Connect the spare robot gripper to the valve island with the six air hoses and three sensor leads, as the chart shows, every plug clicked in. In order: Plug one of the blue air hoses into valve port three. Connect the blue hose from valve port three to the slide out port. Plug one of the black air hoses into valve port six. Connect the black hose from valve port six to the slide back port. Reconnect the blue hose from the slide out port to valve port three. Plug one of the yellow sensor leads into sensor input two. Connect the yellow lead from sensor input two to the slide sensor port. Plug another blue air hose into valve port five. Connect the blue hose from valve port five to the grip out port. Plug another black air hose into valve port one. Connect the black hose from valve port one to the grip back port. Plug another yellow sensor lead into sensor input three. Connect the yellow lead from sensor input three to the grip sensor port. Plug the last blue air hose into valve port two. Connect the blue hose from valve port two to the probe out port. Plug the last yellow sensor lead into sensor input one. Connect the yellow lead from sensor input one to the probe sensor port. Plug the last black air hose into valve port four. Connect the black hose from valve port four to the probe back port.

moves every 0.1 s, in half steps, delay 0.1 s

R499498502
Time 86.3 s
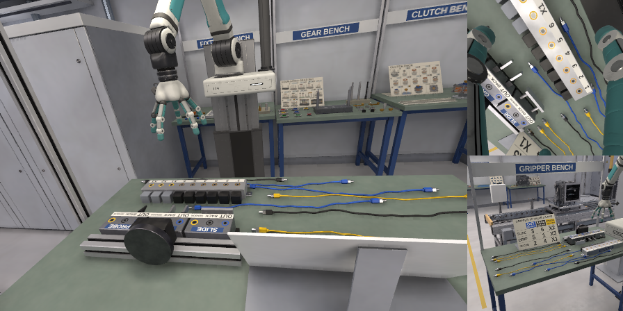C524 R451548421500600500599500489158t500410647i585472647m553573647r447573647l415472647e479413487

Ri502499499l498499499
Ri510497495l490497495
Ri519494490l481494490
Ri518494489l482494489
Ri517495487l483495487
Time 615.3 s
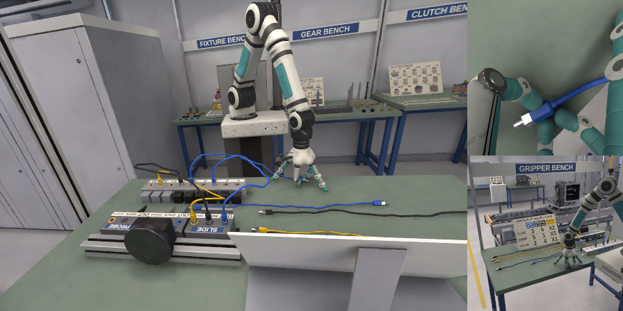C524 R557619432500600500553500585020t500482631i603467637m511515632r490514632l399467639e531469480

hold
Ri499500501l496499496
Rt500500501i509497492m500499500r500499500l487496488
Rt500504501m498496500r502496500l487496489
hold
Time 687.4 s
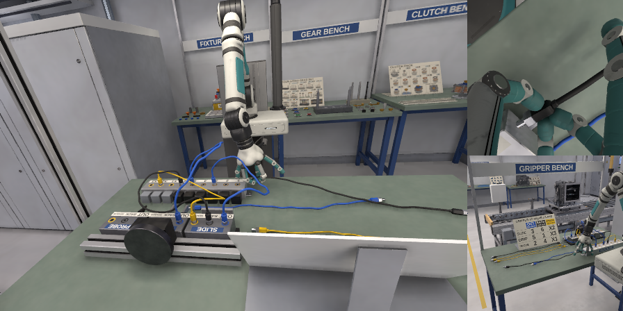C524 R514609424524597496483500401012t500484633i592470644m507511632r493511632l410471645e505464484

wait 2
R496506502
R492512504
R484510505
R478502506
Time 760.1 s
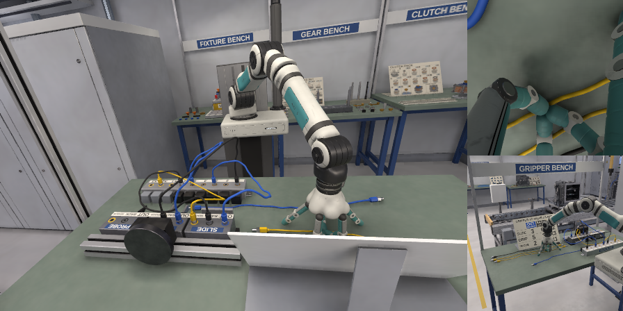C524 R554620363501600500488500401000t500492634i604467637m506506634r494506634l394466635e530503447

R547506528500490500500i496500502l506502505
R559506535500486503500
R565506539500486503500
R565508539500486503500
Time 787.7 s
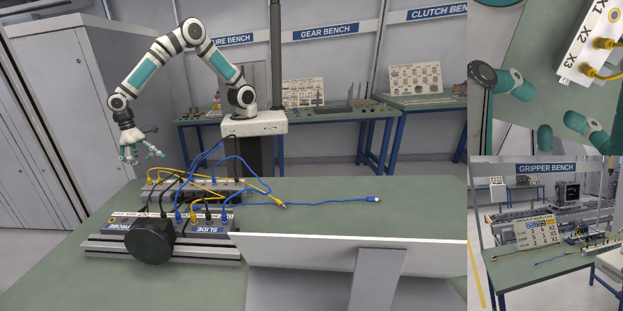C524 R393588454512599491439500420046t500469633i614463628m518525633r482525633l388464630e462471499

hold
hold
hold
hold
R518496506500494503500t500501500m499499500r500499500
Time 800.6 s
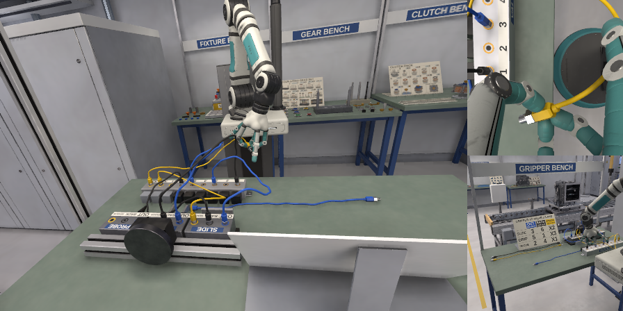C524 R500579448458591507583534544013t500486633i592470644m507512632r492512632l401468640e509455518

R442480521488528519500
R467486520479542514500
R488492519472554511500
R502496517466562509500
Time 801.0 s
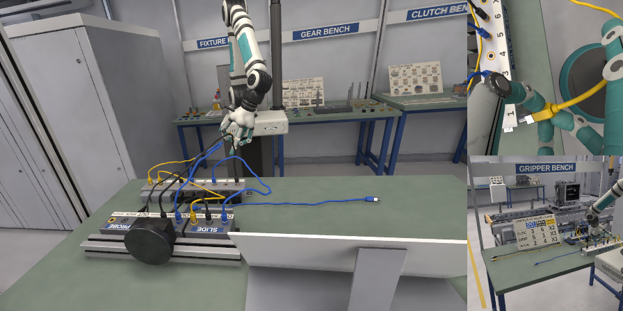C524 R492576452451587508587547512013t500486633i592470644m507512632r492512632l401468640e508455522

R508500516464564508500
R510500517464564508500
R511500516464564505500
R512502511464564501500
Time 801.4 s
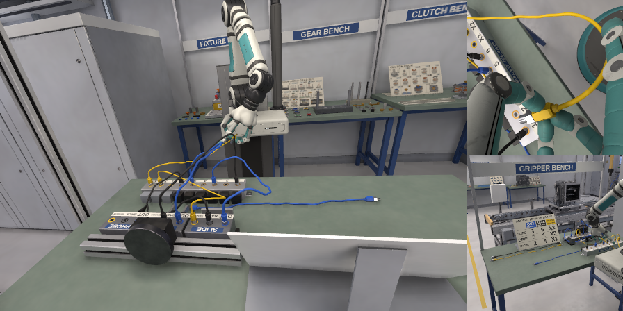C524 R494576455450586508580549465013t500486633i592470644m507512632r492512632l401468640e508455525

R518504503466564495500
R527510488466562485500
R535516474469560474500
R543520463475558463500
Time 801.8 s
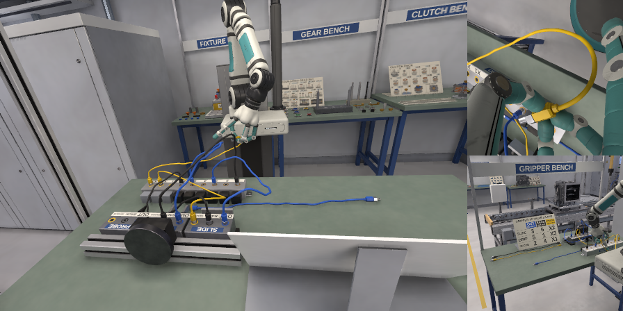C524 R500578454460591507555530422013t500486633i592470644m507512632r492512632l401468640e508455525

R547522455477556458500
R549524452479556454500
R549526452485556454500
R546528452489556454500
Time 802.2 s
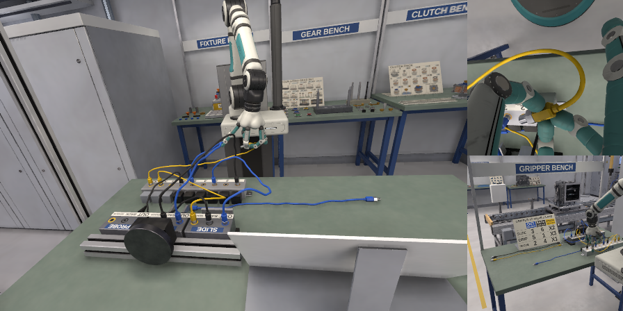C524 R511584444492600502521504402013t500486633i592470644m507512632r492512632l401468640e509455518

R544534455495552456500
R535546467497540465500
R522558477499526474500
R510568487499514484500
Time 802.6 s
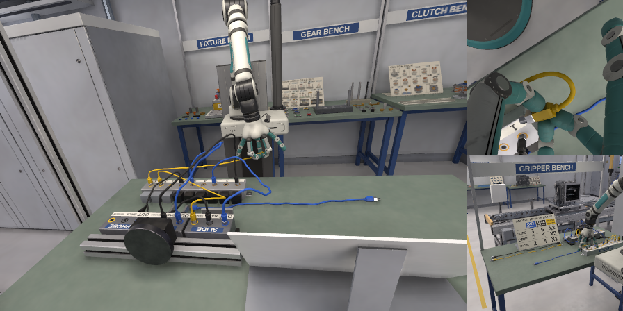C524 R521593435519598497487500401013t500486633i592470644m507512632r492512632l400467640e508457504

R498572489
R485558484
R477540475
R471522468
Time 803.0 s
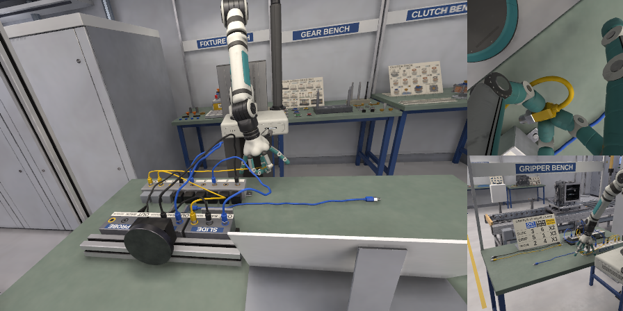C524 R520606431524597496483500401013t500486633i592470644m507512632r492512632l400467640e507461489

R473512467
R478504473
R486500485
R492498494
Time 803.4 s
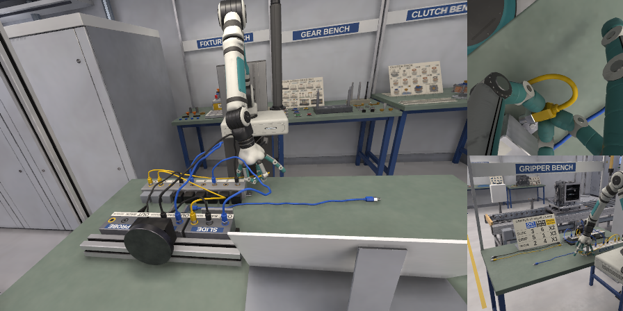C524 R515609425524597496484500401013t500486633i592470644m507512632r492512632l401467640e505464484

hold
hold
hold
R495500506t500511492m495492494r505491493
R488502509t500512491m495491493
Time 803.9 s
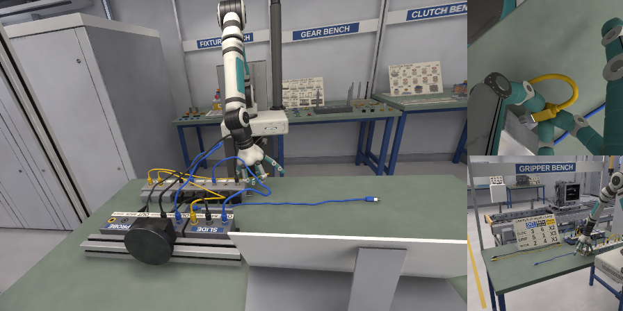C524 R514609424524597496484500401013t500486633i592470644m507512632r492512632l401467640e504464484

R480502510r506490492
R477500508
R480498503
R487494498
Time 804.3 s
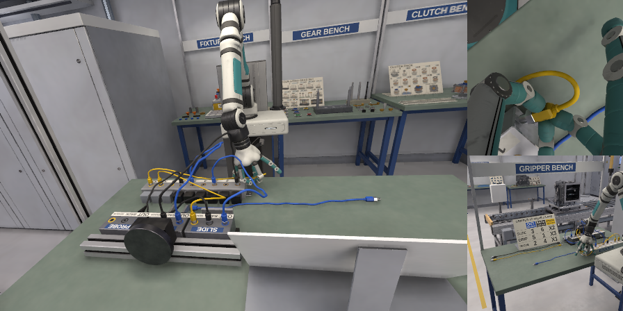C524 R510610426524597496483500401012t500487633i592470644m507512632r493512632l401467640e503464484

R491494496
R491492496
R490492497
R490490497
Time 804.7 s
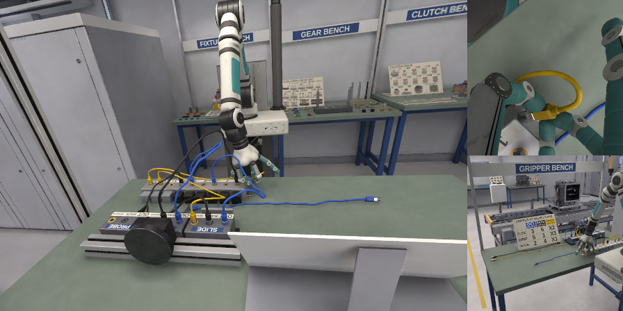C524 R509609425524597496483500401012t500486633i592470644m507512631r494512632l401467640e503464484

hold
hold
hold
hold
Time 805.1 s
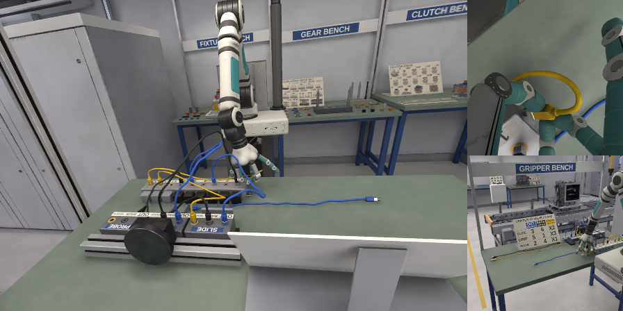C524 R509608424524597496483500401011t500486633i592470644m506512631r494512632l401467640e502464485

hold
R492496494
R492494491
R490494493
R490494497
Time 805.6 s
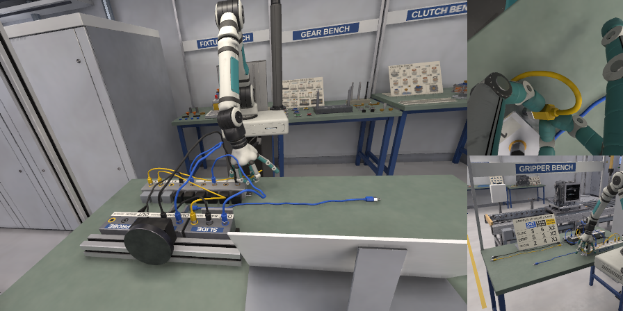C524 R508608423524597496483501401011t500486633i592470644m506512631r494512632l401467640e502464484

R490494497
hold
hold
hold
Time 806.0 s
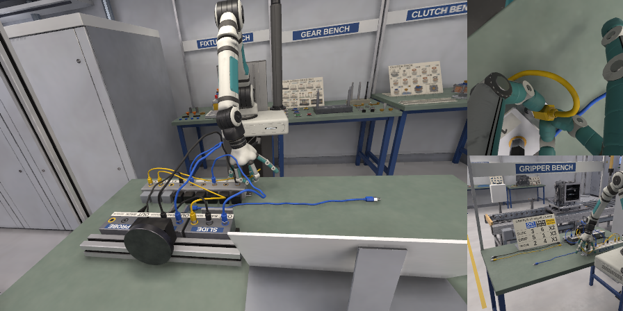C524 R508607423524597496483500401011t500486634i592470644m507511631r494512632l401467640e502464484

hold
R493496500
R491494496
R491494496
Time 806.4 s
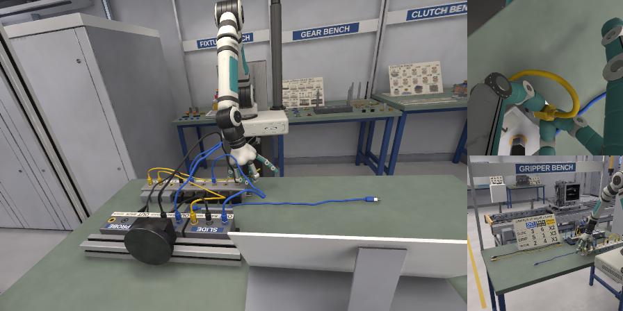C524 R507607423524597496483500401011t500486634i592470644m506511631r494513632l401467640e502464484

hold
hold
R499494502
R502492507
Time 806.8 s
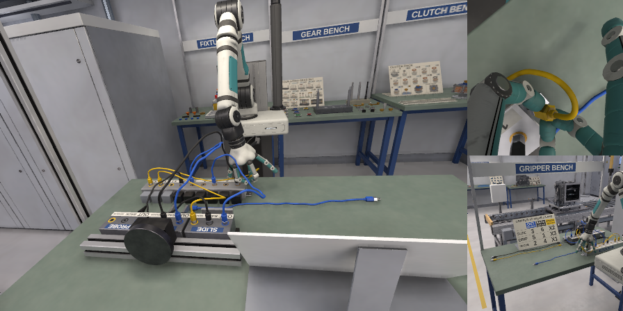C524 R507606422524597496483500401011t500486634i592470644m506511631r494513632l401467640e502464485

R510488517498500499500
R518480529500500497500
R520470543499500494500
R518460556499500494500
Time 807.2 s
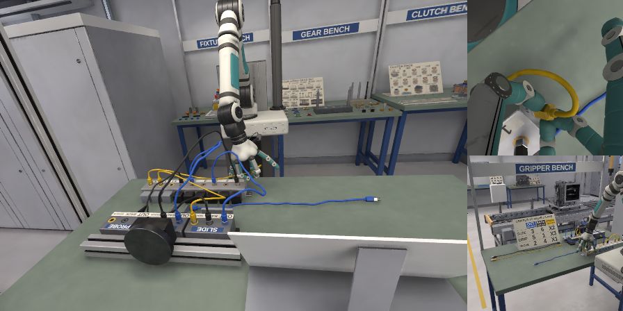C524 R510603428526597495483500401012t500486634i592470644m507511631r494513632l401467640e503461491

R504450561499500494500
R486442562499500494500
R459444557500500493500
R435448549
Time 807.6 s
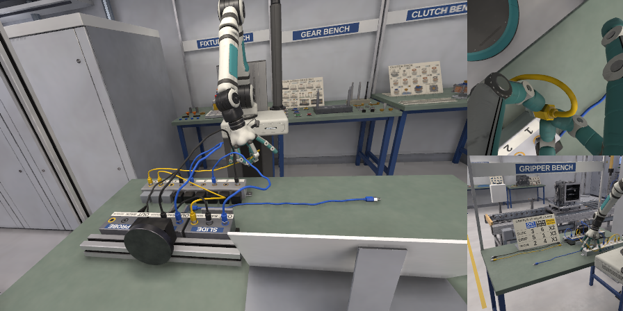C524 R508591441530595494483499401012t500486634i592470644m507511631r494513632l401467640e505456510

R411458541501500496500
R396466534
R385470529
R382470526501500498500
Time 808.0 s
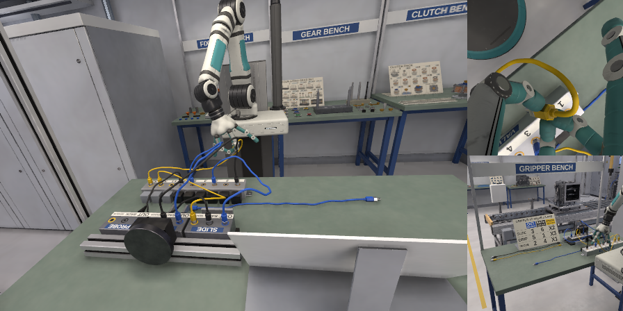C524 R488583448532595494483499402012t500486634i592470644m507511631r494513632l400467640e505455517

R383472529
R383472529
R382472526500500500500
R382472524
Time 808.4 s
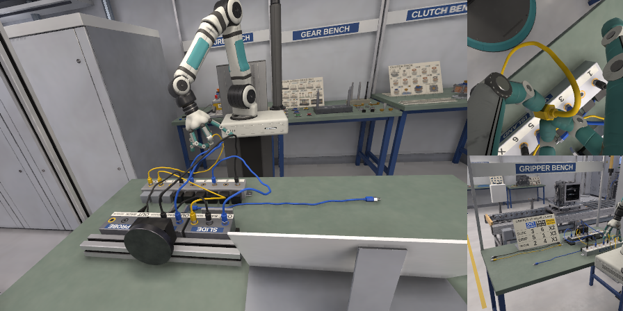C524 R463577454533594493483499402012t500486634i592470644m507511631r494513632l400467640e500456514

R385470513500504500500
R389468501497508500500
R394466488494510501500
R397464477492512501500
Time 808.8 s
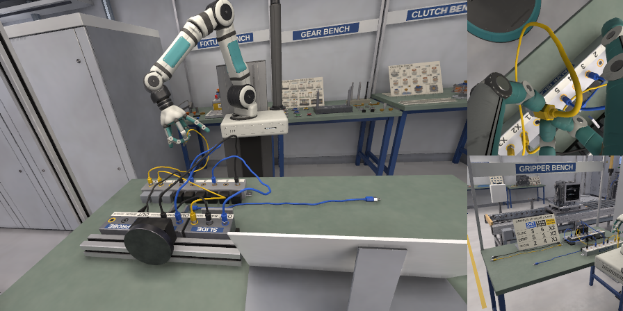C524 R439570455534594489478497403012t500486634i592470644m507511631r494513632l400467640e490458510

R398462473490514500500
R402462471490516500500
R411466462488516499500
R422472451487516498500
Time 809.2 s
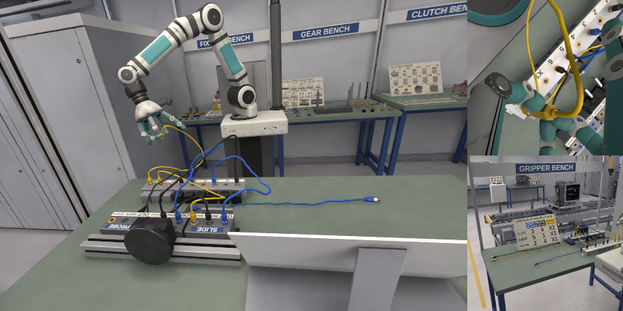C524 R418562448533592478467490406012t500486634i592470644m507511631r494513632l400467640e479462506

R443482432485516496500
R463490417482518494500
R481496403480518493500
R488500396480518490500
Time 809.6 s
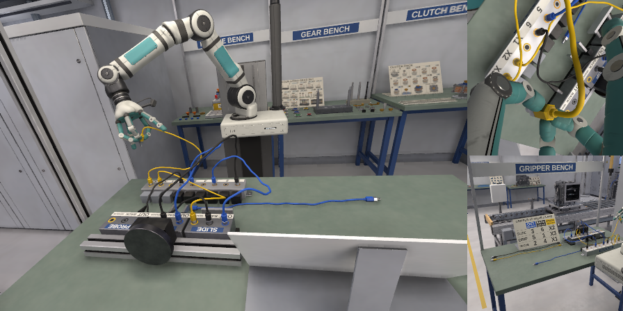C524 R408560427534586462454480414012t500486634i592470644m507511631r494513632l400467640e469467500

R494502392478518489500
R495504394480518487500
R504510398485516486500
R518516403491516486500
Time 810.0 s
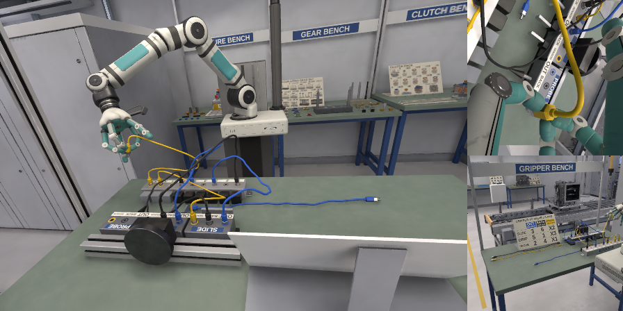C524 R407561407536578449443476422012t500486634i592470644m507511631r494513632l400467640e463474492

R536520409498516483500
R548524416503516482500
R554528418506516482500
R555530421509514482500
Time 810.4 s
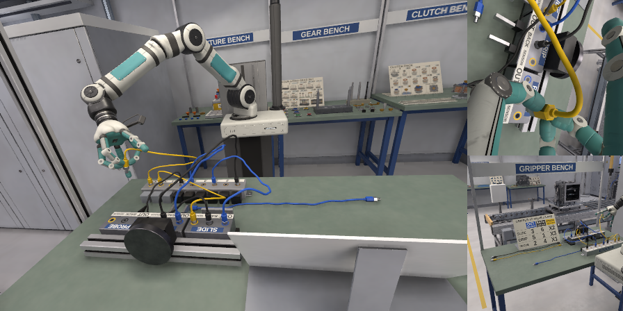C524 R417567385540574447430487429012t500486634i592470644m507511631r494513632l400467640e462480482

R554536425509514482500
R549540435506512485500
R539548452506508489500
R531558469503506492500
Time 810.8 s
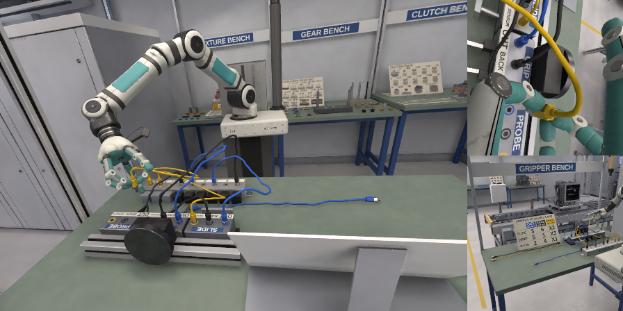C524 R426576373544573448425498434012t500486634i592470644m507511631r494513632l400467640e462487473

R521564486501504496500
R512566497
R504558501
R502546504
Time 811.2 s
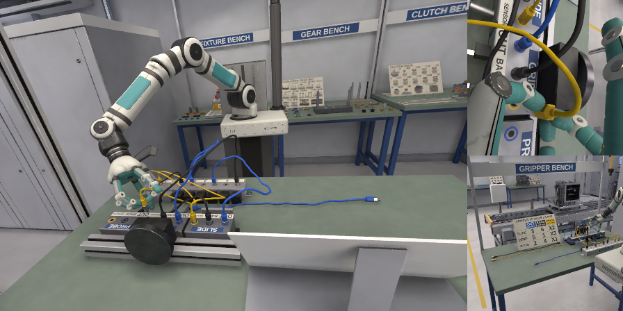C524 R429590371545573448424500435012t500486634i592470644m507511631r494513632l400467640e460492469

R502528504
R500514503
R502506501
hold
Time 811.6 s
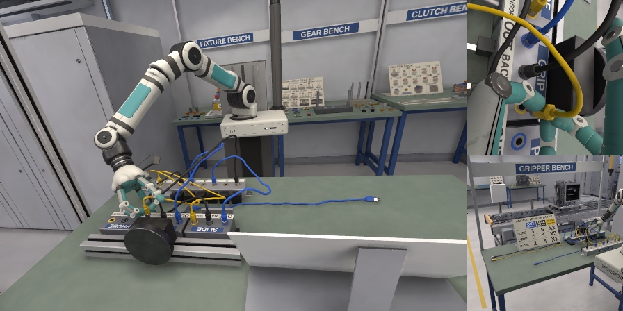C524 R429594371545573448424500435012t500486634i592470644m507511631r494513632l401467640e459494468

hold
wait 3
R503498502
hold
hold
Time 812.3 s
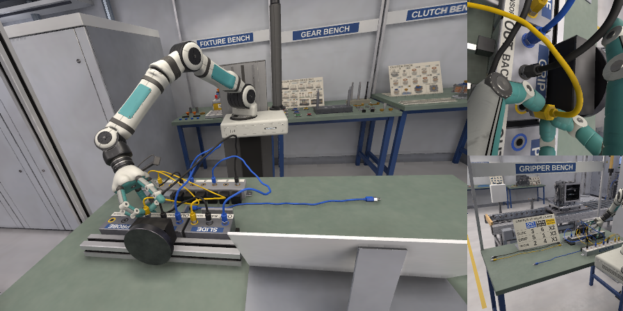C524 R429594371545573448424500435012t500486634i592470644m507511631r494513632l401467640e459494468

hold
R502508501
R503520502501500498500
R503518502
R500510503
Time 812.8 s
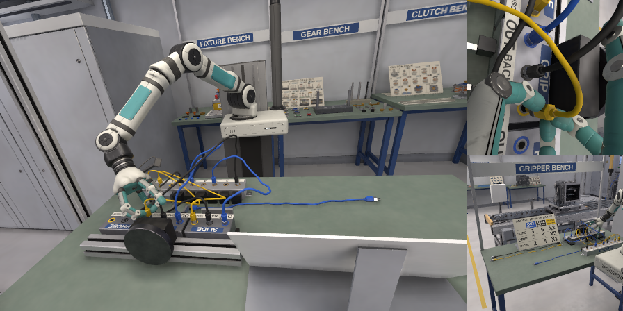C524 R429597371545573448424501435011t500486634i592470644m506511631r494513632l401467640e458496467

R499508502
R498506503498500499500
R496504505497500498500
R496506505494500498500
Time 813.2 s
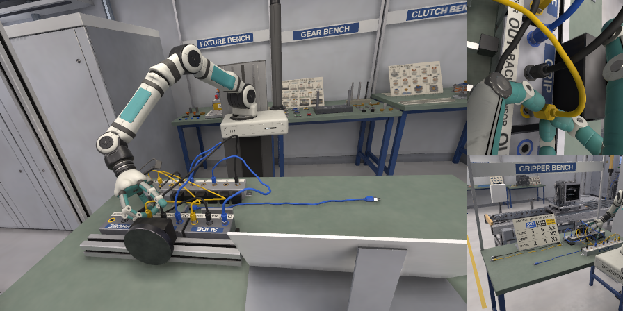C524 R429598371546572448424502435011t500486634i592470644m506511631r494512632l401467640e457497467

R496504505494500498500
R496504505
R498504503502500501500
R496502505504500505500
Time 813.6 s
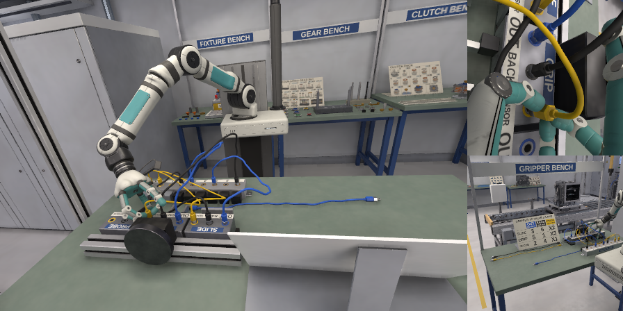C524 R429598372547570446424501435011t500486634i592470644m506511631r494512632l401467640e457497467

R498504506508500509500
R498504506512500511500
R498504503513500512500
R498504503515500514500
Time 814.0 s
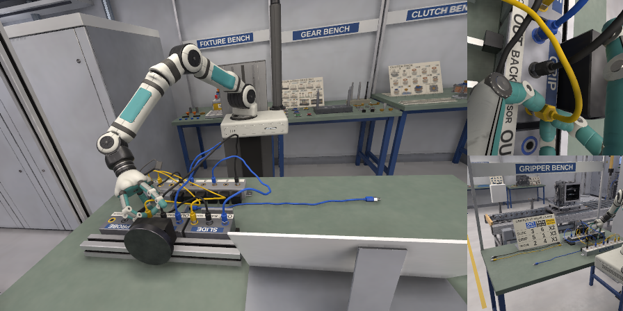C524 R428599372543576451424501435011t500486634i592470644m506511631r495513632l401467640e459495467

R499502504510500510500
hold
hold
R498502503
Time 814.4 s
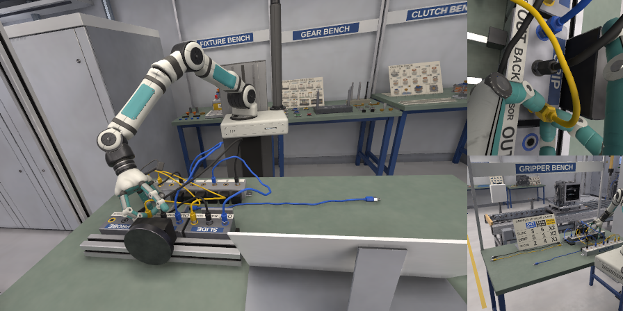C524 R428599372539581455423501436011t500486634i592470644m507511631r495513632l401467640e460494467

hold
Rt500513489m495491494r504489492
R499502502503500502500t500519483i501500499m492487489r507485487
R500502500508500506500t500521481m491485487r508483485
R500504500508500506500t500521480i500501500
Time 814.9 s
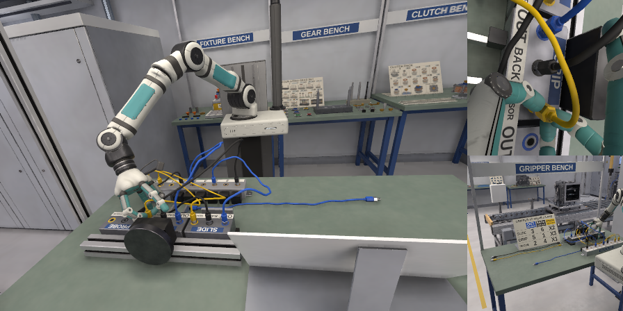C524 R428599372537582457424501436011t500486634i592470644m506511630r495513632l401467640e461495466

R500508500i498501501r509483485
R499514502
R499518502
R499518502
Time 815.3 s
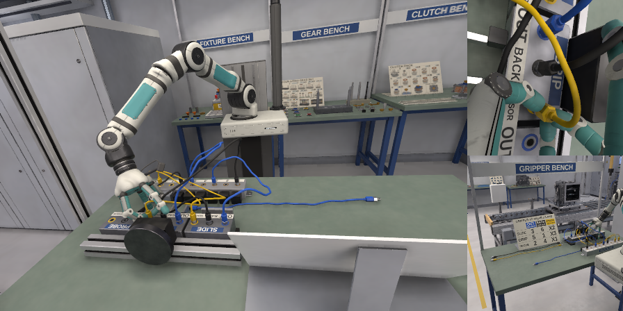C524 R429600372536583459423501436011t500486634i591471645m506511630r495512632l401467640e461495465

R500516503
R499512502
R499514502
hold
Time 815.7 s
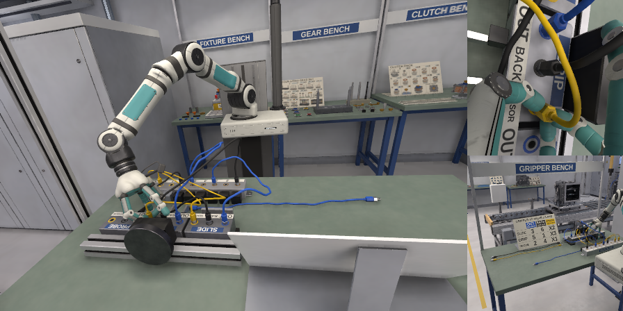C524 R429601372536583458423501436011t500486634i591471645m507510630r495512632l401467640e461495465

hold
R499512502t500520481i499500500m491486488r508484486
R499508502t500515487i506498496m494491493r505488491l496499497
R498500503t500503495i516495490m501500499r498498498l490497492
R498486506t500500499i517494489m502502502r496500501l492498493
R496460512t500496499i512496491m505505502r494503501l492498494
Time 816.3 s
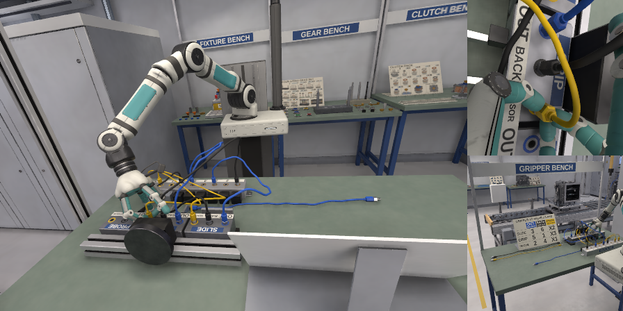C524 R428600372536584459423502436013t500484633i604467637m507512631r493512632l394465635e461495466

R493430520496498499500t500498500i509497492m504503503r496502501l493498494
R490410533493498500500t500495499m504504501r497504500
R493400542493494500500t500498500m501501500r499502500l498499498
R498390546490488503500t500496500m502503500r498504500
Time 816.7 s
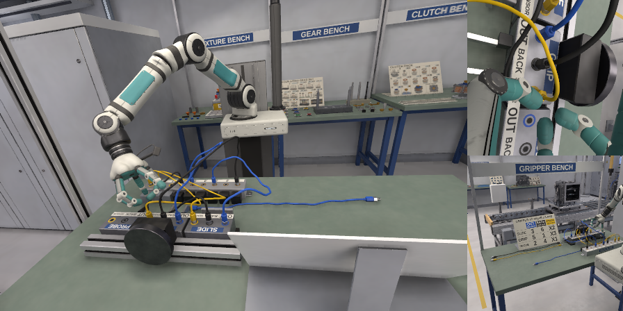C524 R426580380538581456426498433023t500480632i612464629m512516633r489516632l387463629e464485473

R502384547485482506500t500499500m501501500r499502500
R511378546482474511500t500496500m503504500r497504500
R515376546482470514500t500499500m501501500r499501500
R516384542484470515500t500496500m502504500r497503500
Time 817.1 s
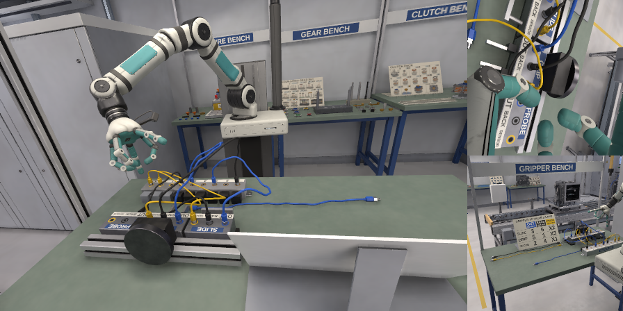C524 R428557388539579453438485423030t500477633i612464629m514518633r487519632l387463629e471472486

R514396538485472514500t500493500m504506500r496505500
R509422527488480509500t500491501m505508501r494508501
R506450519494488505500t500490505m506509505r494509505
R503476510496494502500t500491508m507509509r493509509
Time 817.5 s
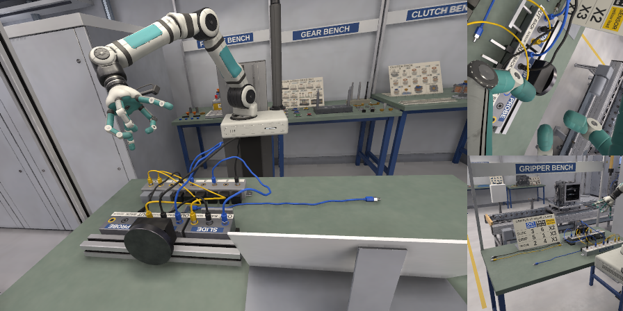C524 R430540394540578451451473417048t500468634i612464629m519526635r481526634l387463629e477466493

Rt500491511m506508511r495506510
Rt500492509m506507509r495507509
Rt500495505
hold
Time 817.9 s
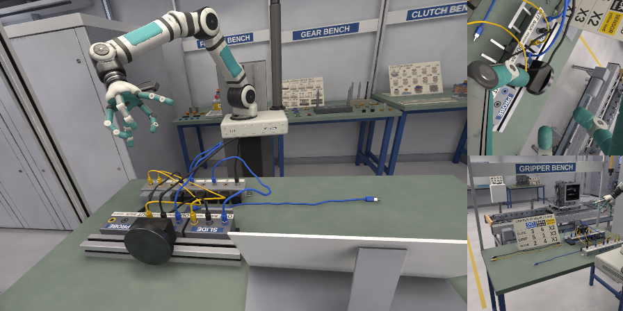C524 R430539394540578451452472417071t500457646i612464629m526536646r474535646l387463629e477466493

Rr499501501
Rt500498500
R505498504t500501498m498498498r501499499
R518496503504498501500t500501500m499499500r501499500
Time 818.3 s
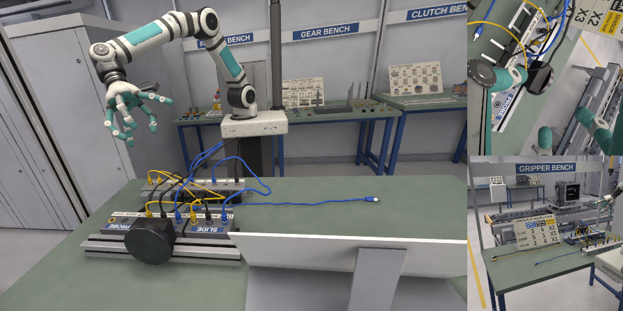C524 R430539394540578451452472417073t500456646i612464629m526536646r474536647l387463629e477466493

R536492505509498504500t500508499i499500501m495494499r504494499l502501502
R568490506515498506500t500501498i501500500m499499498r501499498l500500499
R597484511522498507500t500503494m498497494r502497494l500500499
R620482510528496509500t500505491m497496491r503496491
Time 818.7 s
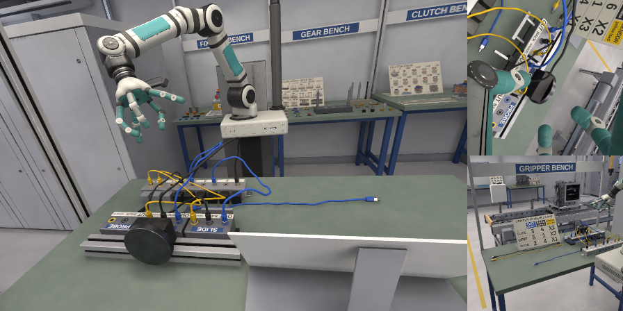C524 R444538395538584461454480413064t500460643i614464629m523532643r476532644l388464630e485462496

R630482511532494511500t500504494m498497494
R636484510530494510500t500504495m498497494r502497494l499500500
R636486510526494512500t500502497m498497495r503497495
R635492507520490513500m497497496r503496496
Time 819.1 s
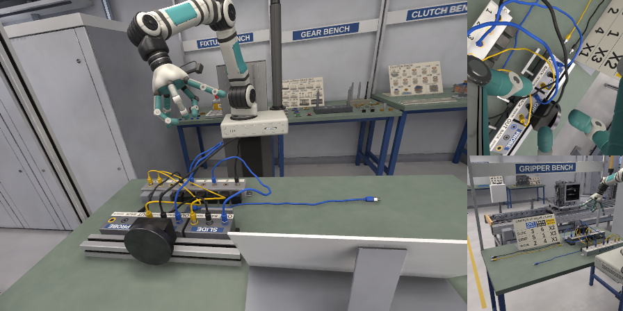C524 R476535398530594483459497409050t500467635i613464629m519526634r481527634l387463628e497459500

R635496504513486512500t500501498m497496498r503496498
R634500501508484513500t500502498r502496499
R634500501505484514500t500503499m497496500r502496500
R636502500505484514500t500504500m498497500
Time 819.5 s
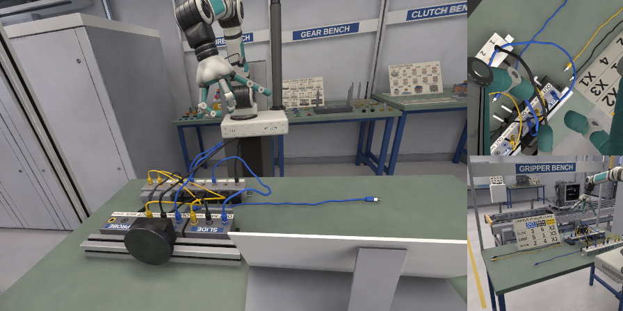C524 R502535398521597491469498405043t500469633i613464629m517523633r483523632l387464629e505457502

R634506499505482514500t500503500r502498500
R631514499505484514500t500502500
R624524498505486514500t500503500m499499500r501499500
R614544498504490511500t500503499i499500501m499498499r501498499l501500501
